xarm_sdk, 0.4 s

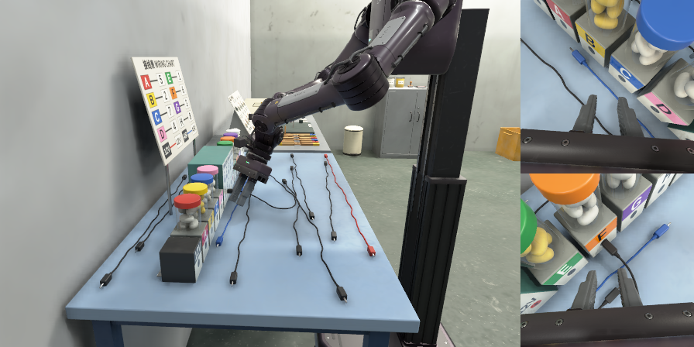R 535 -199 79, 42 -34 -84, -63 -77 -1, 28. L 531 232 80, 42 35 -84, 65 -76 0, 28. Base. Camera 407 1150 462, 6 -95 -31, -100 -6 0
right.set_servo_cartesian([534.5, -198.6, 78.7, -179.6, -32.9, -39.6])
right.set_gripper_position(217)
left.set_servo_cartesian([531.5, 231.6, 79.8, 179.7, -32.8, 40.4])
left.set_gripper_position(216)
base.move(0.0, 0.0, 0.0)

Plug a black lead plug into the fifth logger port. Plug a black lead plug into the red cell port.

right.set_servo_cartesian([527.4, -178.3, 78.4, -180.0, -33.0, -56.6])
left.set_servo_cartesian([523.7, 310.3, 78.9, 180.1, -33.0, 57.2])
base.move(-0.1, 0.0, 0.0)
